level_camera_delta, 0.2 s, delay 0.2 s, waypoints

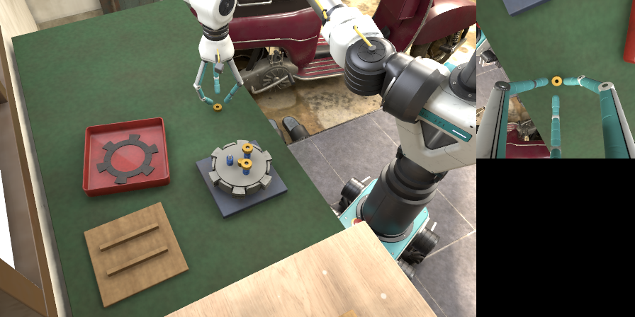R -43 737 746, 0 100 0, -92 0 40, 35, tips 0 -24 200, 21 12 199, -21 12 199. Camera 787, 1 81 59, 100 -2 0

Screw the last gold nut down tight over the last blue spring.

R500503500500498500501t500500500i500500500m500500500
